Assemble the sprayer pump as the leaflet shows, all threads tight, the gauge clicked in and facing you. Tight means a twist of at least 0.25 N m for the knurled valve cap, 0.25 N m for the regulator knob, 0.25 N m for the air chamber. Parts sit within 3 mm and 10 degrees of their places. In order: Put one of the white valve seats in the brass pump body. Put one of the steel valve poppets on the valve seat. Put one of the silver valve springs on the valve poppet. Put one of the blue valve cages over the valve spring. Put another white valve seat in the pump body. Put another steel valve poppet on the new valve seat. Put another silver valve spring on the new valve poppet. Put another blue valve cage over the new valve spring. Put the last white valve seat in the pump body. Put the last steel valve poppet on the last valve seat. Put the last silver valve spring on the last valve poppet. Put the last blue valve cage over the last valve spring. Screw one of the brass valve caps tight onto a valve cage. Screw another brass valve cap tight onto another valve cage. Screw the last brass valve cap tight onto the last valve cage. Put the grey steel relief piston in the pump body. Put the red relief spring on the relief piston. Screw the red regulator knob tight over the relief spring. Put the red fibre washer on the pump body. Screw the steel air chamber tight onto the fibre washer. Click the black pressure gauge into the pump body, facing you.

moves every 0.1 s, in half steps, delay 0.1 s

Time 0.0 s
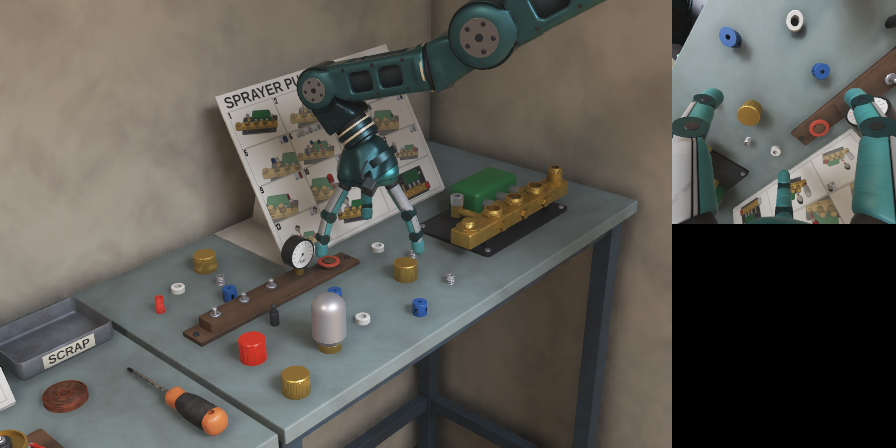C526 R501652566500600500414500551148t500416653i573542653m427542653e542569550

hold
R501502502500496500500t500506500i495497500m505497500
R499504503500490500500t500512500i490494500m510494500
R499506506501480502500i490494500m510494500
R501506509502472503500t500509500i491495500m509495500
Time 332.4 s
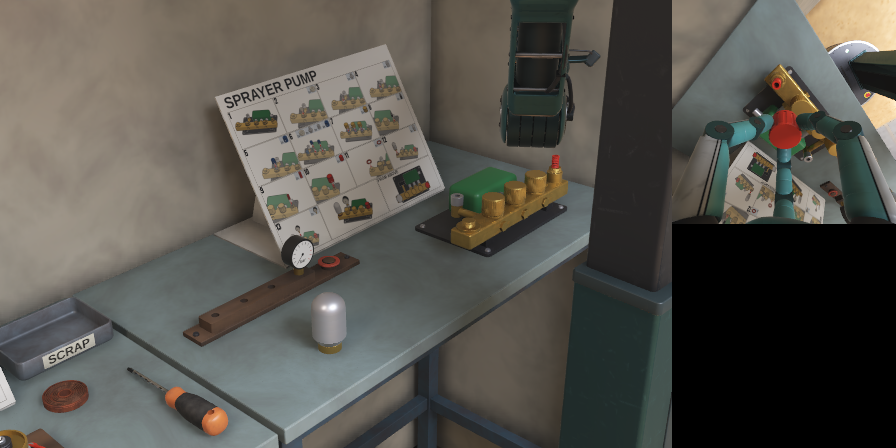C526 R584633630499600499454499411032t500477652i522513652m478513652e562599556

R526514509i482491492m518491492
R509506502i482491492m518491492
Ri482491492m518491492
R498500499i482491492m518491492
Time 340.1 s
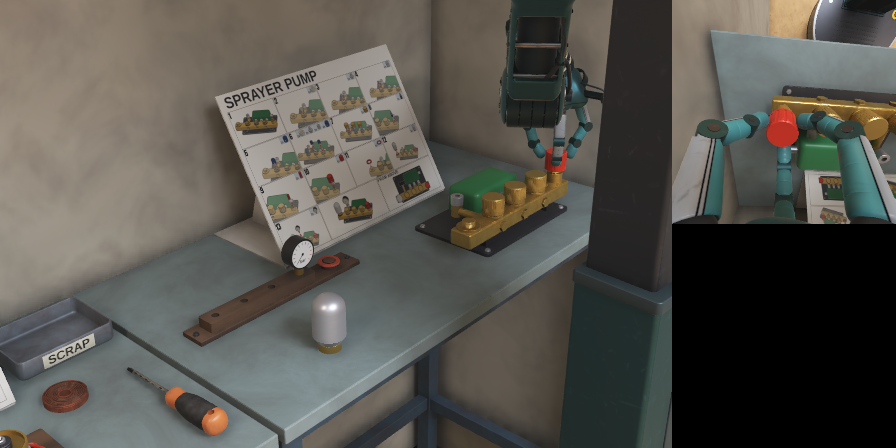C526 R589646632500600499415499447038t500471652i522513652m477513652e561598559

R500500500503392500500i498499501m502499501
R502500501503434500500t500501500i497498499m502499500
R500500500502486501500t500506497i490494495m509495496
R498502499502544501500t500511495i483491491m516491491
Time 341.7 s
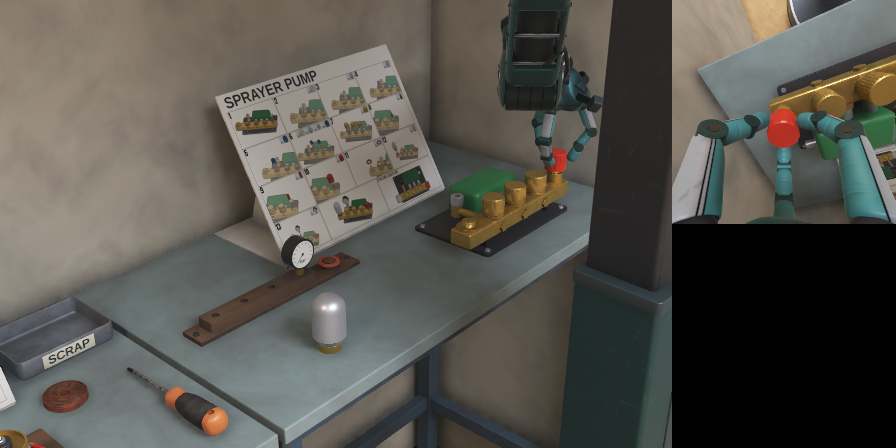C526 R589647632500600499401499488038t500471652i523513652m477513652e561594565

R500500500502384501500t500501501i499499501m501499501
R502500501502384501500t500501500i498499500m502499500
R502500501503394500500t500507498i491495497m509495497
R502500501503434500500t500511496i485491493m515491493
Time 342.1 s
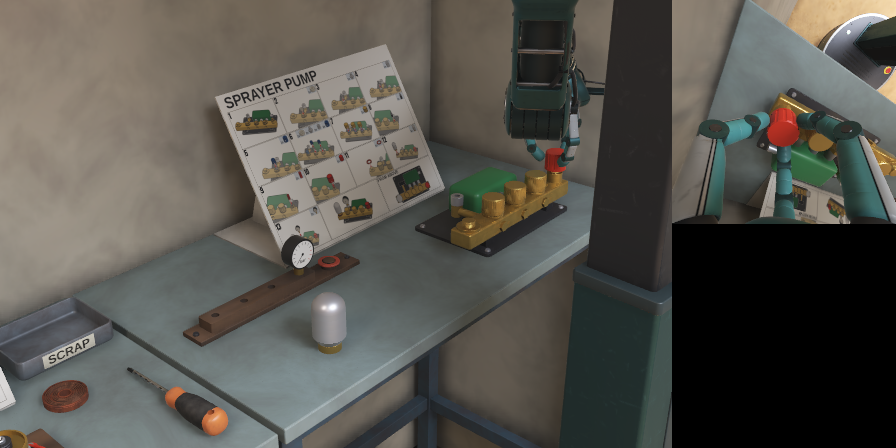C526 R589647632500600499444499417035t500472652i522513652m479512652e562599554

R500498500503486500500t500512495i483490491m515491492
R500498500500546500500t500509496i486492493m512493494
R502500501500592500500t500507497i489494494m509495495
R500498500500610500500i489494495
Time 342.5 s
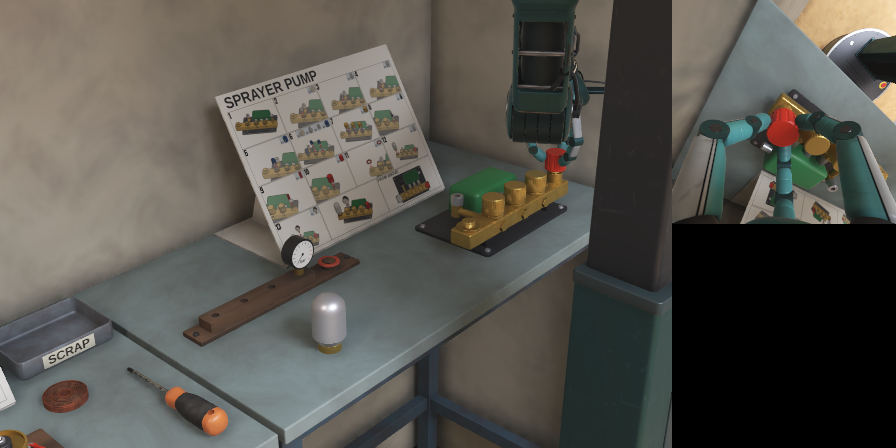C526 R589647632499600500425499434033t500473651i521512652m480512651e561599556

R500498500500614500500t500509497i487492494m511494495
R502498501498616499500t500511496i486492493m513493494
R500498500498616499500t500509497i489493495m511494495
R501498498500616500500t500503499i496498498m504498498
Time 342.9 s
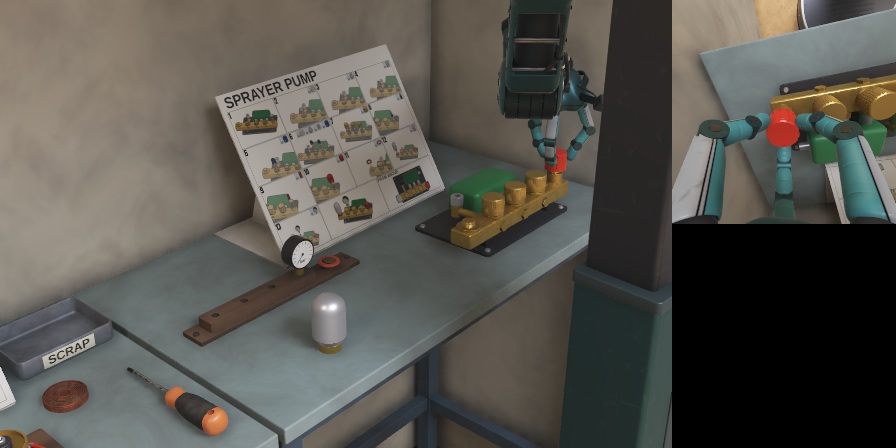C526 R589647632500600500401500515033t500474651i521512651m480512651e561592569

R501498498500600500500t500499500i501500500m499500500
R500498497497518500500t500498500i501501500m499501500
R500498497497432500500
R500498497500392500500
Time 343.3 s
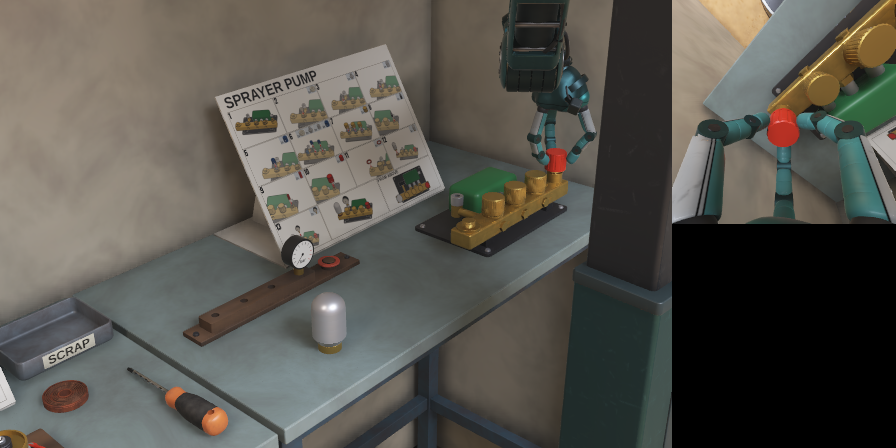C526 R589647632500600500405500531037t500472651i523513652m478513652e562589572

R500498497500384500500
R500500497500382500500t500502500
R500502500503382500500t500500501i499500501m498501501
R502500501503384500500i498499500m502499500
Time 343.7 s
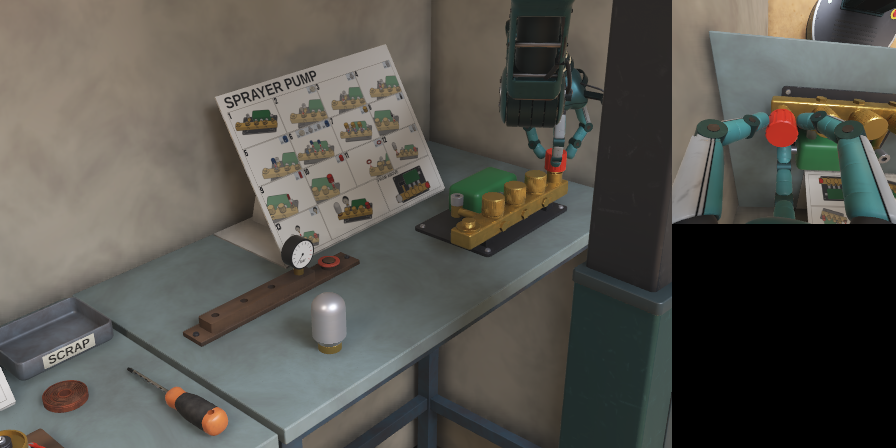C526 R589647631500600499415499447037t500471652i522513652m477513652e561598559

R502498501503392500500t500506498i491495497m509495497
R502498501504432501500t500513495i484491492m517490492
R500498503504484501500t500514495i483490492m517490492
R499498502502544501500i484491492
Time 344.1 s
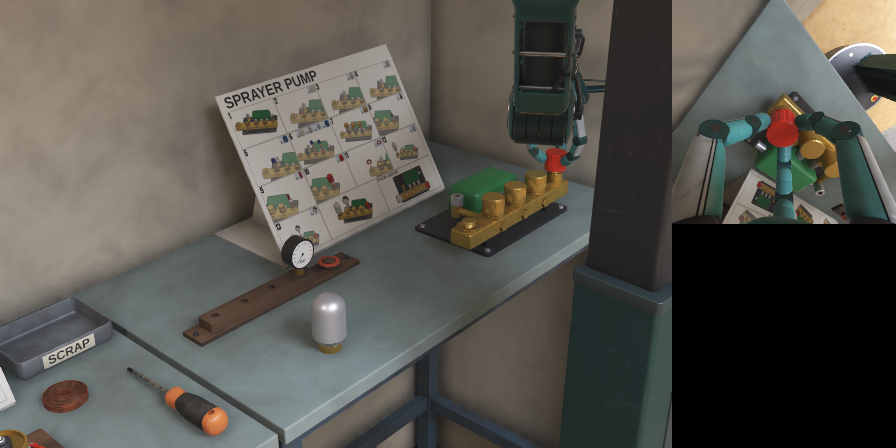C526 R589647631500600500450500413032t500473651i520512651m479512651e562600554

R499498502500592500500
R499500502500612500500t500512495
R500500503500616500500
R502498501500616500500
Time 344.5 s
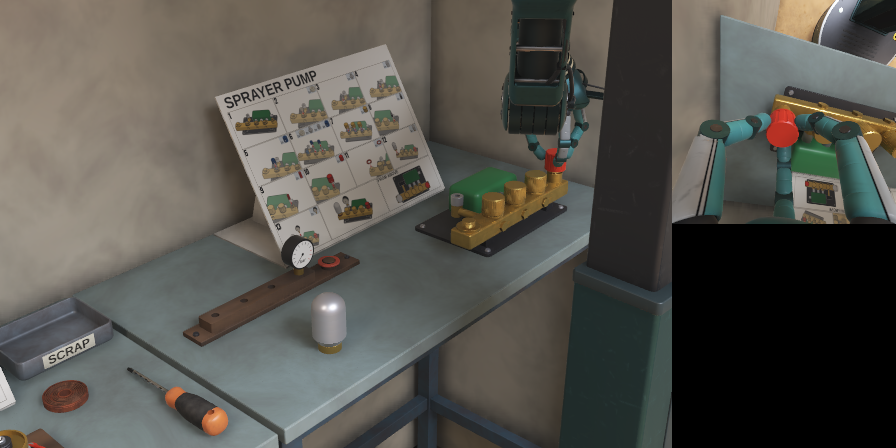C526 R589647632499600500404499471032t500473651i520512651m479512651e561596562

R502498501498616499500
R502500501498616499500
R500498500498608499500
R501498498498568499500
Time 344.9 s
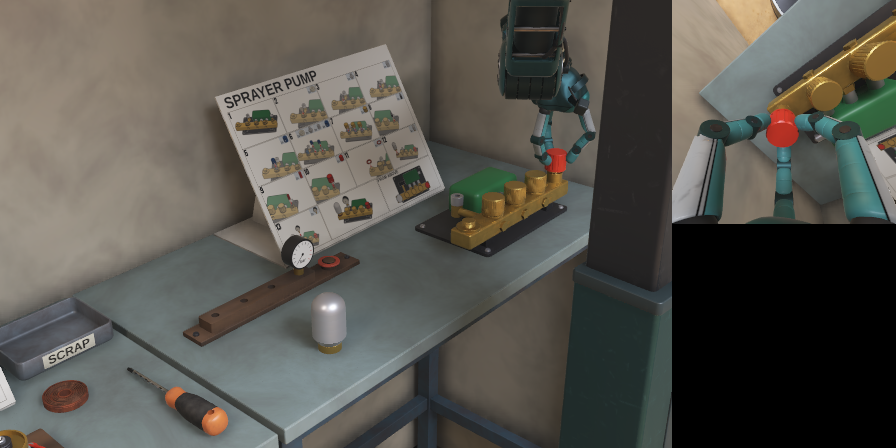C526 R589647632500600501415500553032t500473651i520511651m479512651e562587576

hold
R503498497499504502500
hold
hold
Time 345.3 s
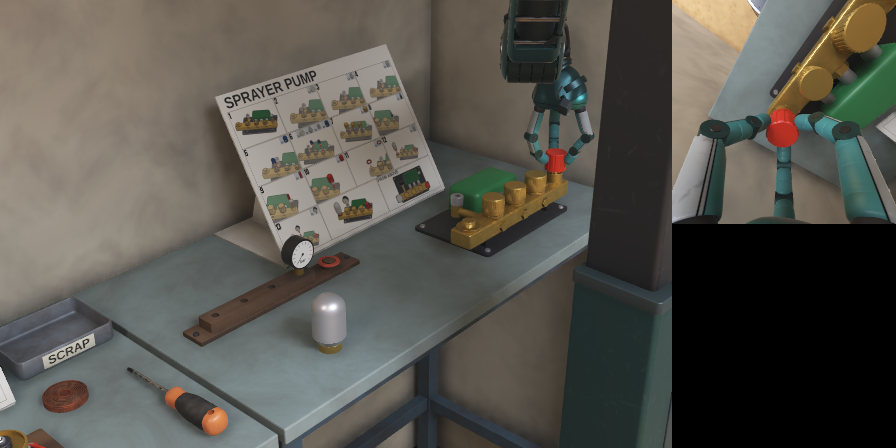C526 R589647632500600500422500562032t500474651i520511651m479512652e563584578

Rt500509497i488493495m512493494
R501498498500490500500t500503499i496498498m504498498
R501498498500450500500t500499500i501500500m499500500
R501500498502408501500t500499500m499501500
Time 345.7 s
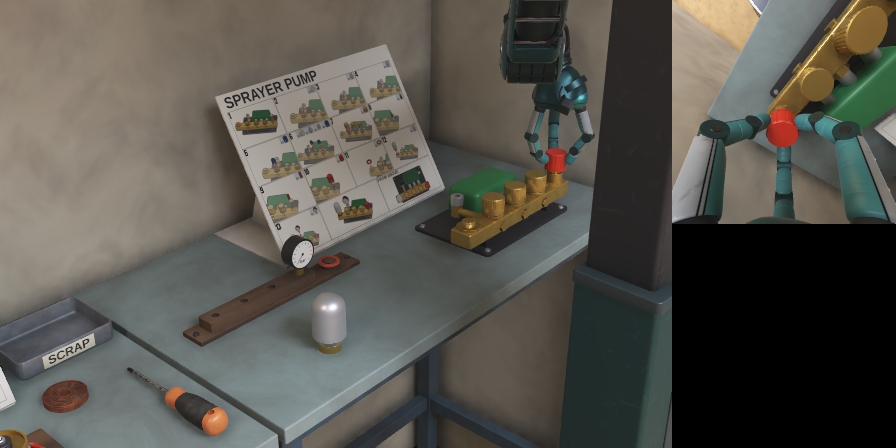C526 R589647632500600500413500550034t500472652i521512652m479512652e562587576

R500500497502388501500t500499500i501500500m499501500
R500500497500384500500
R501500498501382498500t500499500
R500500500501384498500t500498501i499499501m499501501
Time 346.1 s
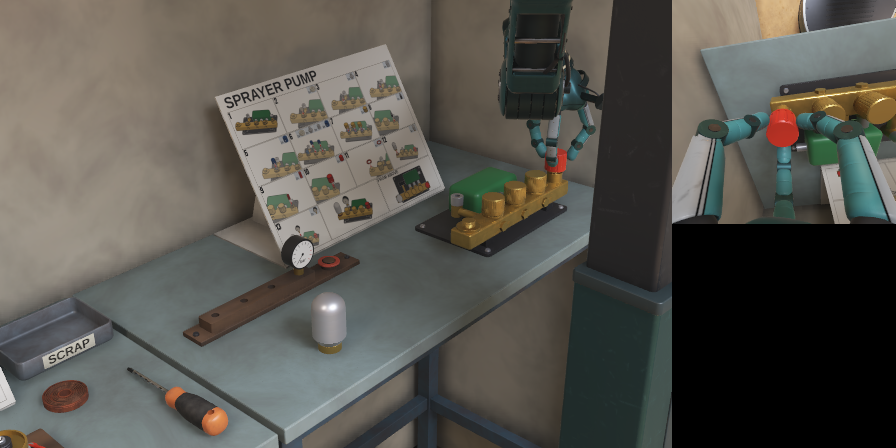C526 R589647632499600499406499466037t500471652i522513652m477513652e561596562

R500500500502386501500t500502500i497498499m503498499
R500500500502392501500t500508498i490494496m510494496
R502500501503434500500t500514495i484490492m517490492
R502500501503486500500t500513495i483490492
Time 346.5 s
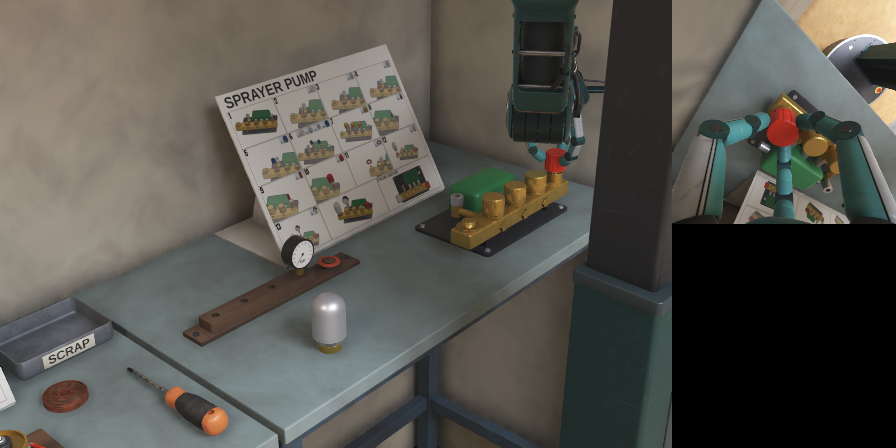C526 R589647631500600499451500413033t500473652i521512652m480512651e562600554

R500500500502544501500i484491492
R499500502500590500500
R500500503500612500500t500510496i487492493m513493494
R502500501500616500500t500512495i485491492m514492493
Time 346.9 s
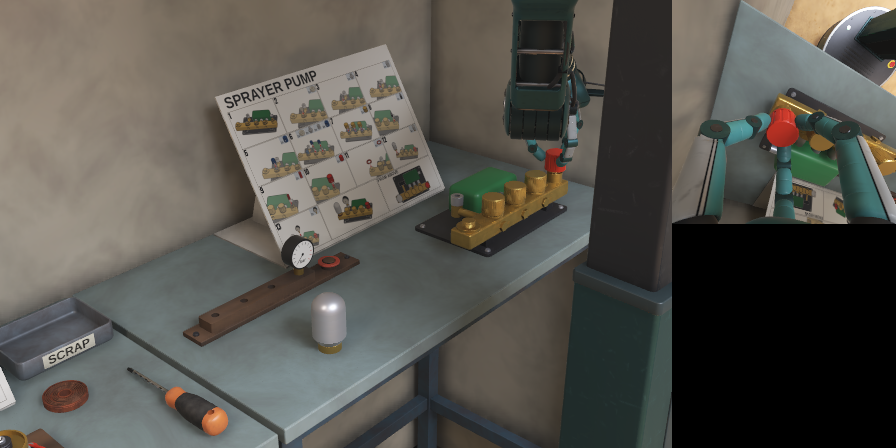C526 R589647632499600500413499451032t500473652i520512651m480512651e561598559

R502500501498618499500
R502500501498618499500t500509497i489493495m511494495
R500500500498616499500t500503499i496498499m504498499
R501498498497600500500t500499500i501500500m499500500
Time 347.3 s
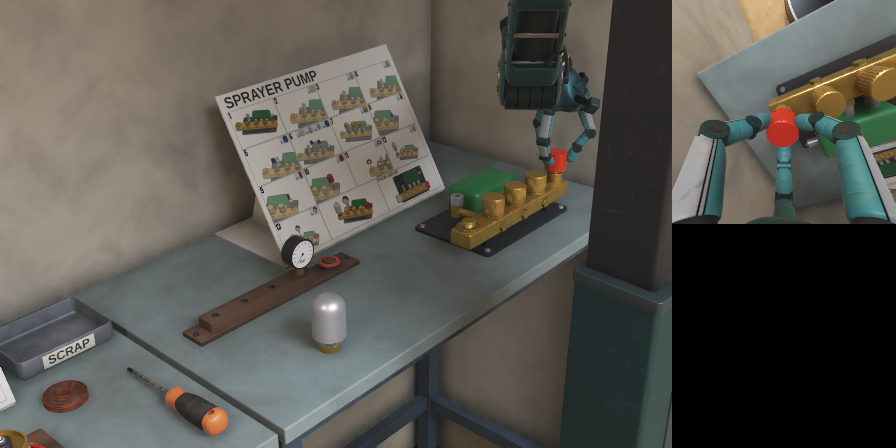C526 R589647632500600501407500536033t500473652i520512652m479512651e562589572

R501500498497520500500t500499500m499501500
R501500498499432502500t500498500i501501500m499501500
R500500497500392500500
R498498496501384498500
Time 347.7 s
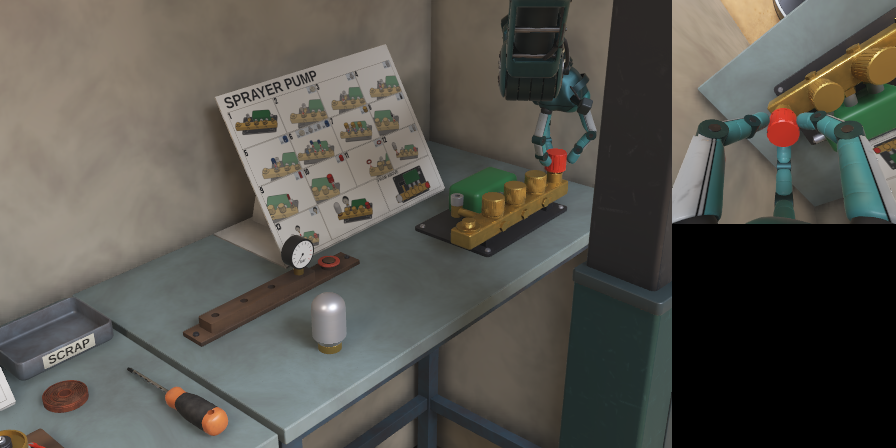C526 R589647632499600500400499510037t500471652i523513652m478513652e561592569

R500498497501384498500t500501500
R501500498500384500500i498499501m501500501
R502502501500386500500t500504501m502499501
R502502501502394501500i498499500
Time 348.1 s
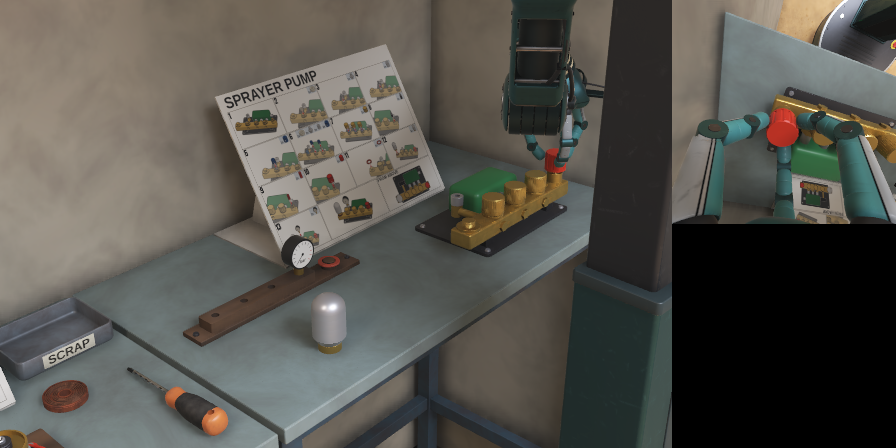C526 R589647632500600499429499430036t500472652i522513653m478513652e561599556

R500500500503434500500t500504500i499500499m501500500
R500498500503484500500t500504498i491495496m507496497
R498500499502544501500t500508496i485491494m513493494
R498500499499592502500t500510495i483491492m515491492
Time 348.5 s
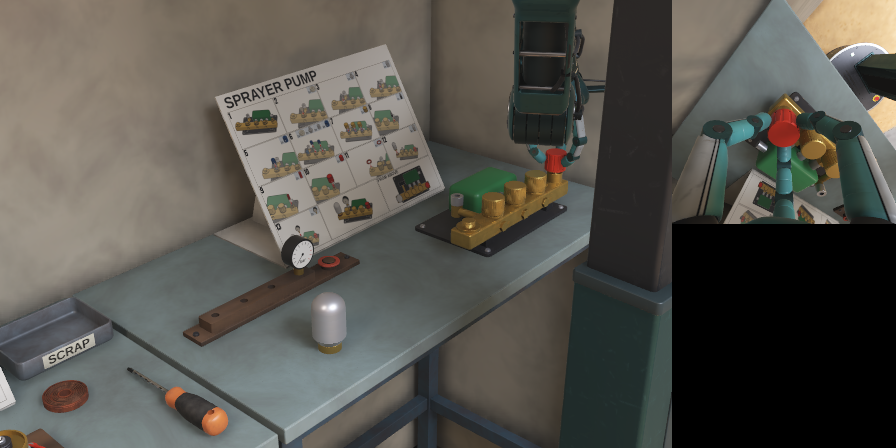C526 R589647632500600500440500420033t500474652i521512652m479512652e562600554

R500500500500612500500t500511495i484491492m515491492
R500498500500616500500t500513495i483490492m517491492
R500498500498616499500
R500498500498616499500t500509496i487492494m513493494
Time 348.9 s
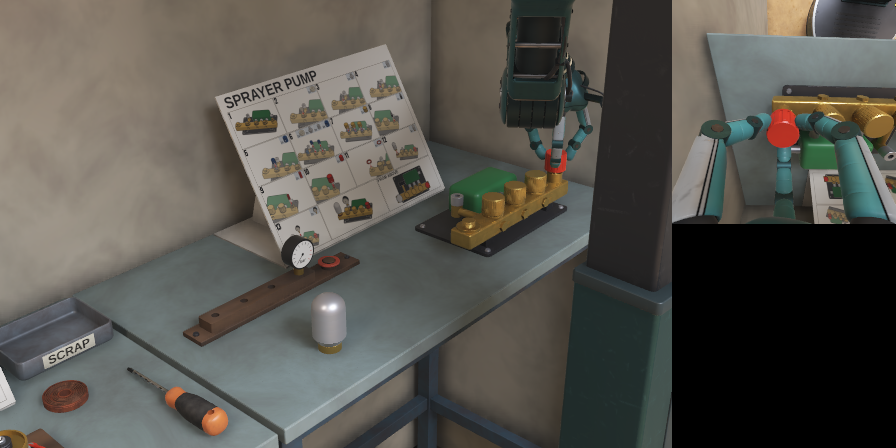C526 R589647632499600500400499493032t500474652i520512652m479512652e561594565

R500498500498616499500t500503499i495497498m505497498
R500498500498600499500t500499500i501500500m499500500
R501498498500518500500t500499500i501501500
R500498500500432500500t500498500i501501500m499501500
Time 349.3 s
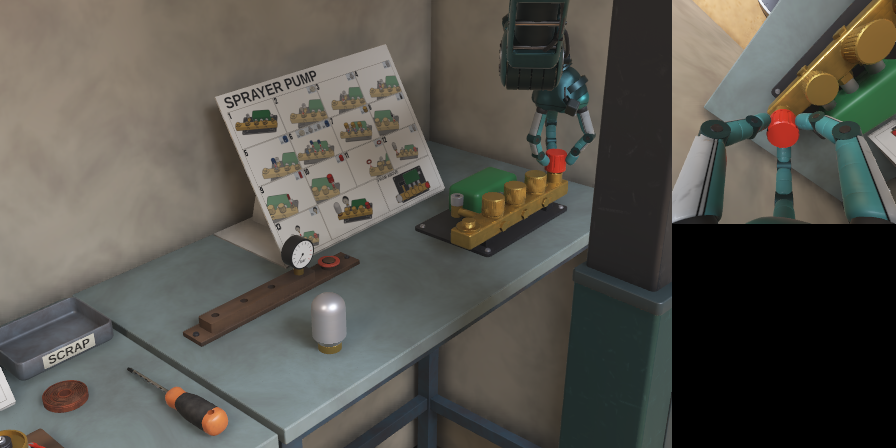C526 R589647632500600500412500548036t500473652i522513653m478513652e562587575

R498498499500392500500t500498500i501501500m498501500
R500498497500384500500
R500500497500384500500
R500502500501384498500t500502500i498499500m502499500
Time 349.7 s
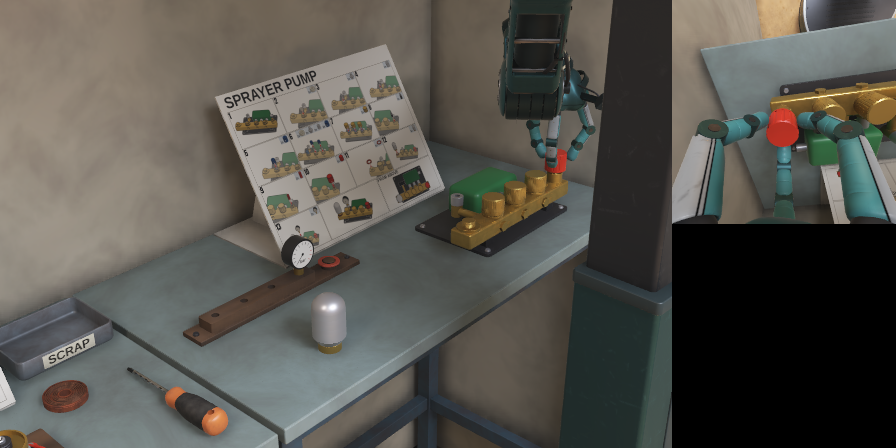C526 R589647631499600499406499467039t500471652i523513653m476514652e561596562

R502502501503384500500t500504500m503498500
R503500500502394501500
R501498498503434500500t500501499i496498498m502499499
R500498500503486500500t500506498i489494495m509495496
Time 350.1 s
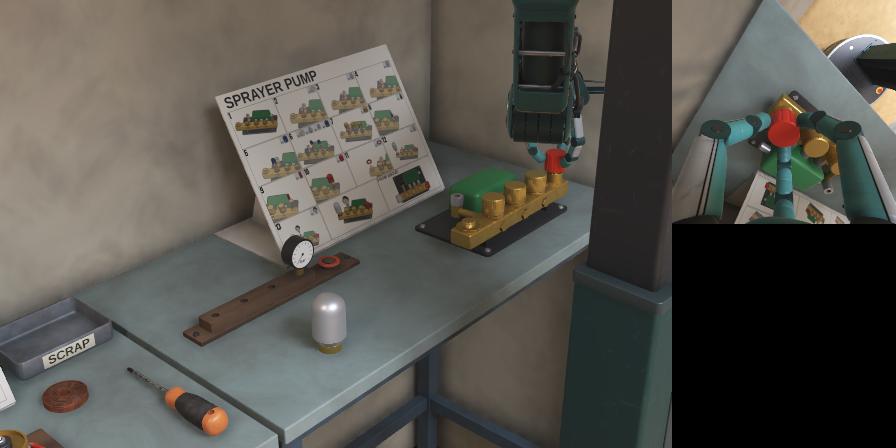C526 R589647632500600500451500413036t500473652i522513653m478513653e562600554

R498500499499546502500t500510496i483490492m515491493
R500500500499590502500t500509497i487493495m512493495
R499500502500610500500i487493494m512493494
R499500502498616499500t500510496i486492493m514492493
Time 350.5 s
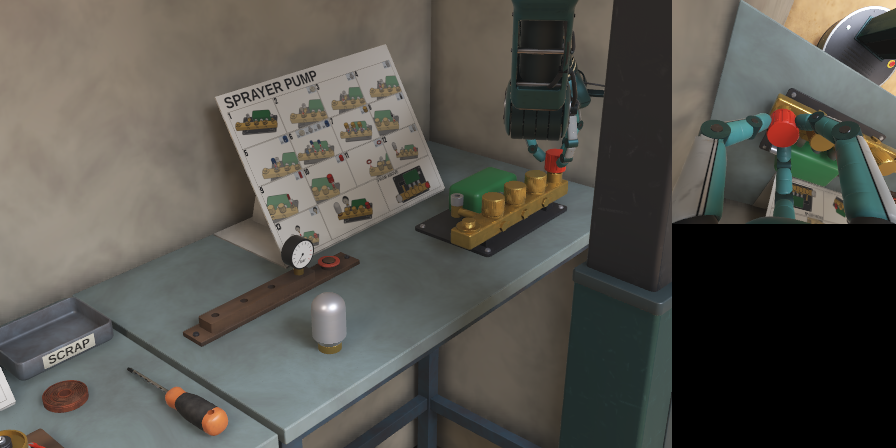C526 R589647632499600500413499451033t500474652i521512652m479512652e561598559

R500500500498618499500t500512495i484491492m516491492
R500500500498618499500i483491492
R500500500498616499500
R500498500498606499500
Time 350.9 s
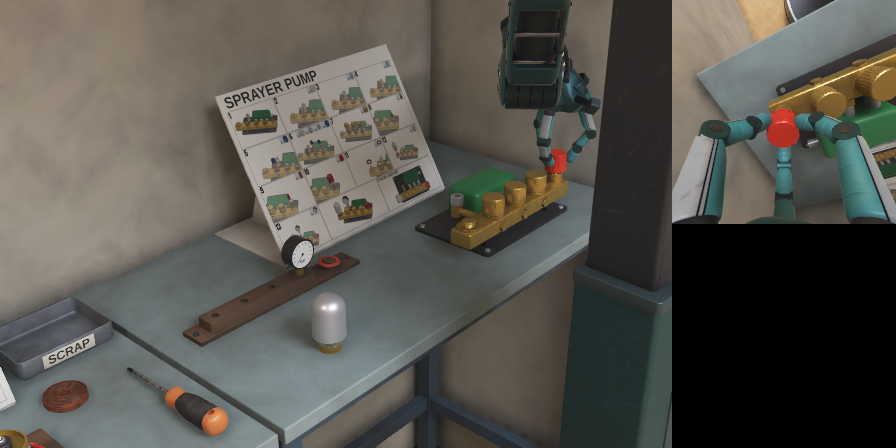C526 R589647632500600501407500536032t500474651i520512652m479512652e562589573

R501498498498566499500
R501498498500524500500
hold
hold
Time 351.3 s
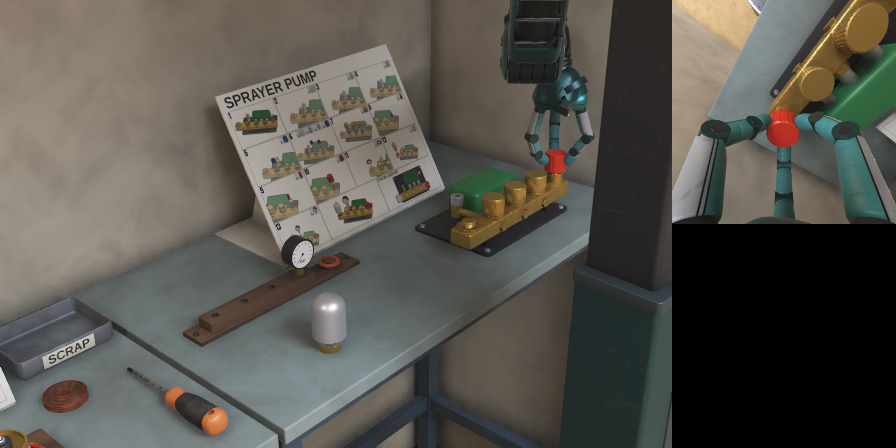C526 R589647632500600501422500562032t500474651i520512652m479512652e563585578

Rt500509497i487493494m513493494
R501498498499492502500t500503499i496498498m504497498
R500498497500450500500t500499500i501500500m499500500
R498500499500408500500t500499500
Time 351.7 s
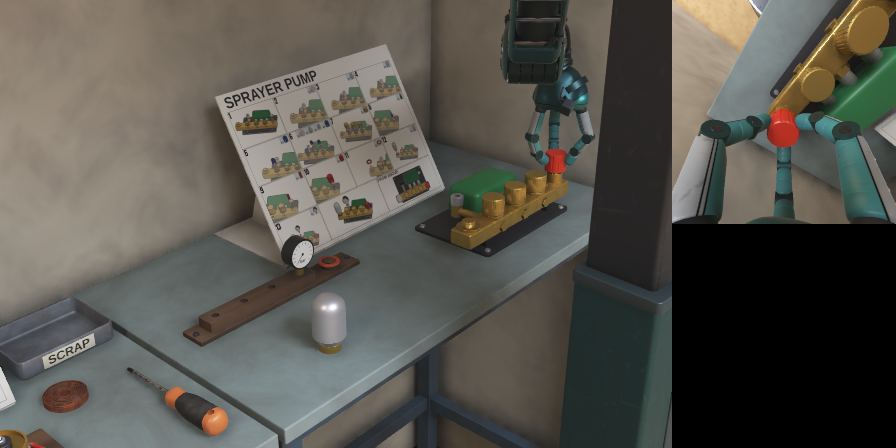C526 R589647632499600500413499549034t500473652i522512652m478512652e562587575

R498500499500388500500t500498500i501501500m498501500
R500500497500384500500
R500500500503384500500
R500500500503384500500t500499500i498499500m502499500
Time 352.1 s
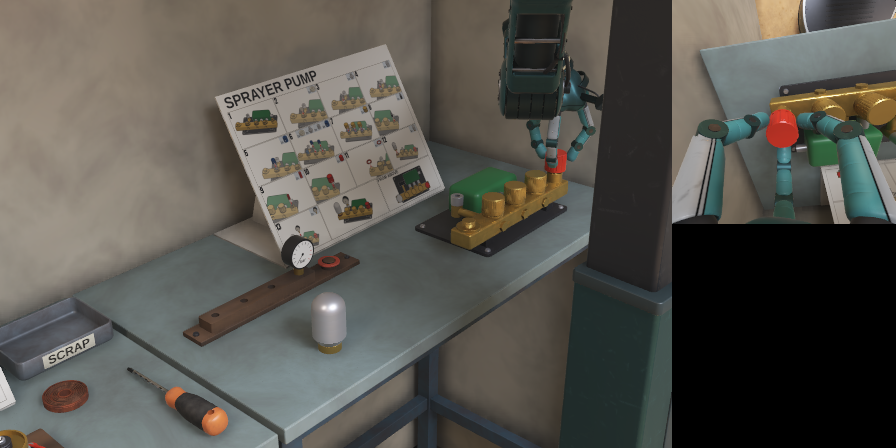C526 R589647632499600499406499466038t500471652i523513652m477514652e561596562

R500500500503386500500t500502500i497498499m503498499
R500500500503394500500t500508498i490494496m510494496
R502498501503434500500t500513496i484491493m515491493
R502498501501484498500t500513495i483490492m515491493
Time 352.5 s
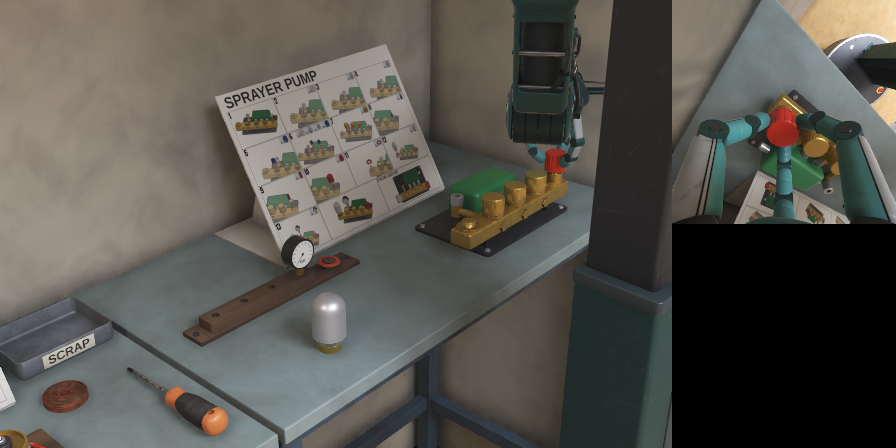C526 R589647631500600500451500413033t500473652i521512652m480512651e562600553

R502500501500544500500t500510496i486492493m511494495
R502500501499592502500t500511496i485491493m513493494
R502498501500612500500t500510496i487492494m511494495
R502498501500616500500t500511496i485491493m513493494
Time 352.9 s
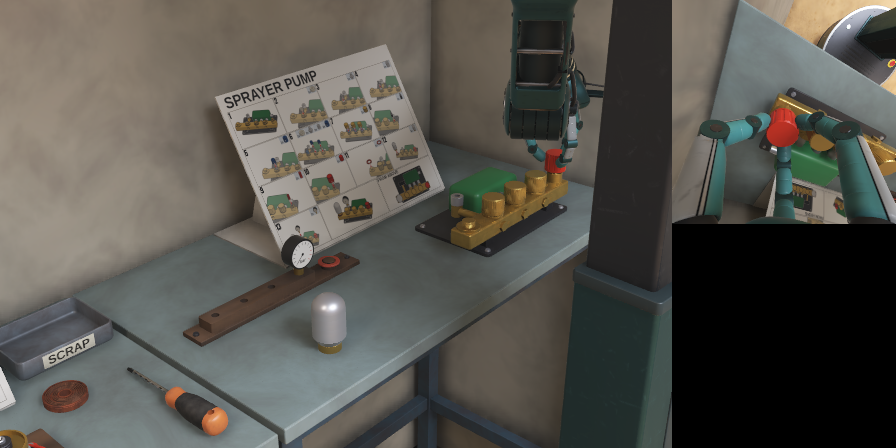C526 R589647632499600500413499451032t500473652i520512652m480511651e561598559

R502500501498616499500t500512495i484491492m514492493
R502500501498616499500t500509496i488493494m511494495
R501498498498616499500t500503499i496498499m504498499
R501498498498598499500t500499500i501500500m499500500
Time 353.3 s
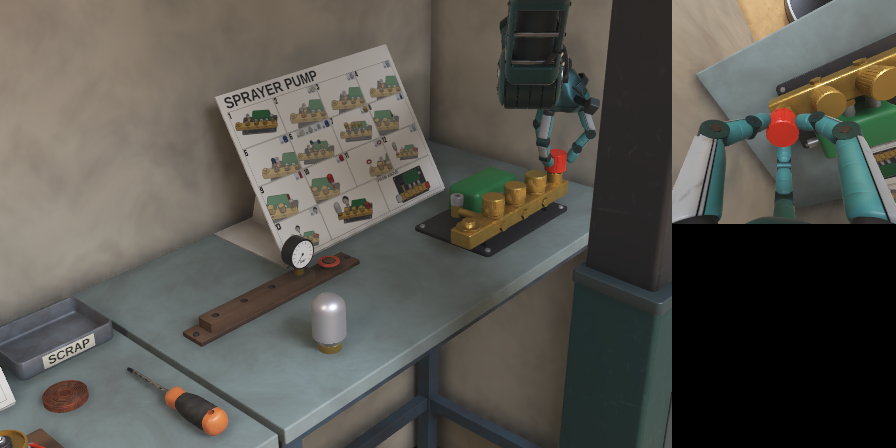C526 R589647632500600501407500536033t500473652i521512652m480512651e562589573

R501498498500518500500t500499500i501501500m499501500
R500500497499432502500t500498500i501501500m499501500
R499500494499392502500
R500498497500384500500
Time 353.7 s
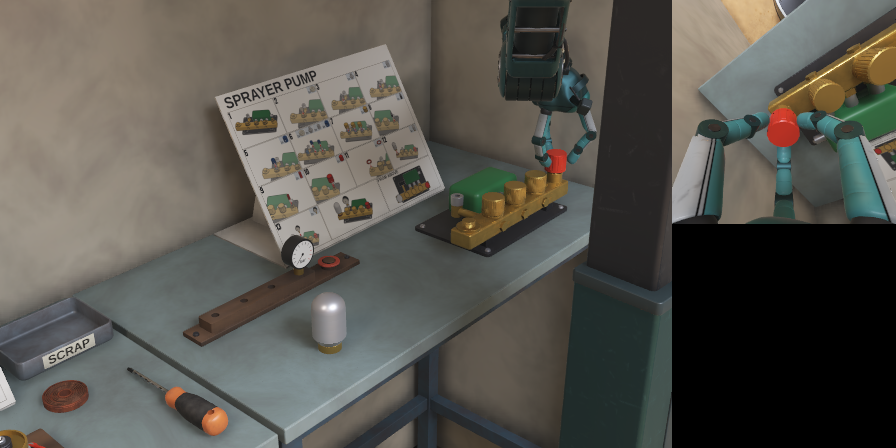C526 R589647632499600499400500510038t500471652i523513652m477513652e561592569

R498500499502384501500t500501500
R500502500502382501500i498499500m499501500
R502502501503382500500t500504500
R502500501503392500500t500501500i497498499m502499500
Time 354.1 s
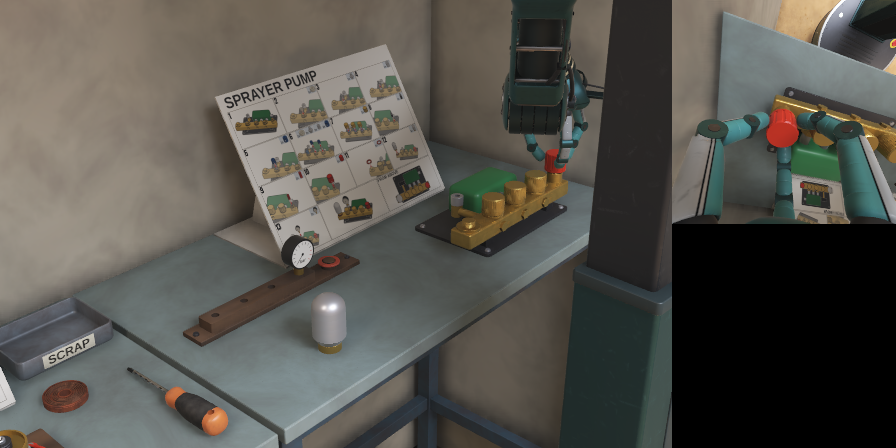C526 R589647631500600498429499430037t500472652i522513652m477514652e561599556

R500498500503434500500t500506498i491495496m510494497
R499498502503486500500t500511495i485491492m516491493
R499500502502544501500t500510496i486492494m514492494
R499500502502590501500t500507497i490494495m510494495
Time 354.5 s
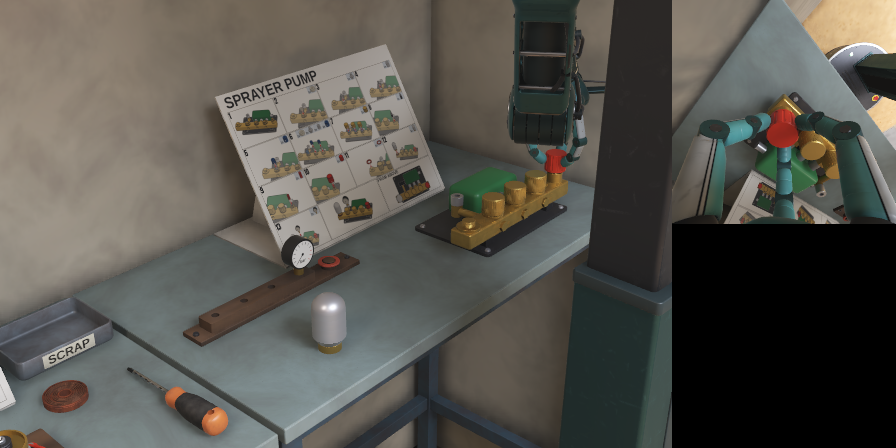C526 R589647631500600499440499420033t500474651i520512651m479512651e562599555

R499498502500612500500t500508497i489493495m511494495
R499498502500616500500t500509497i487492494m513493494
R499500502500616500500t500511496i486491493m514491493
R499498502498618499500t500509497i489493495m512493495
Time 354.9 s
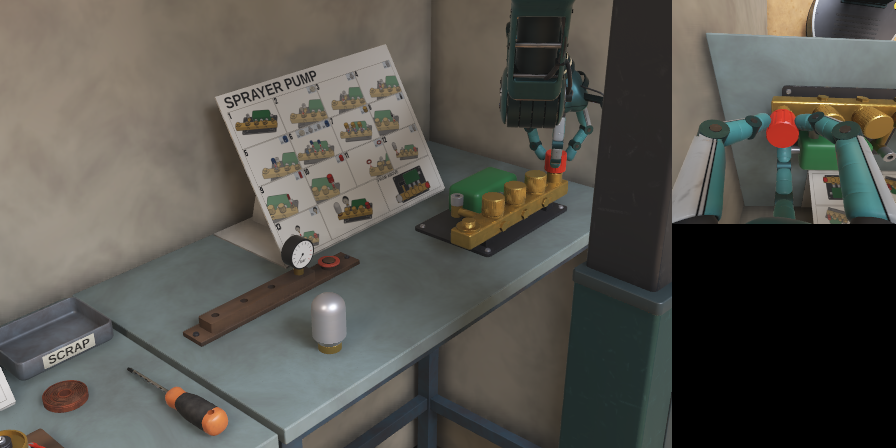C526 R589648632499600501400499492032t500474651i520512651m479512651e561594565

R502498501498618499500t500503499i496498499m504498499
R502498501498600499500t500499500i501500500m499500500
R500498500498518499500t500498500i501501500m499501500
R501500498499432502500
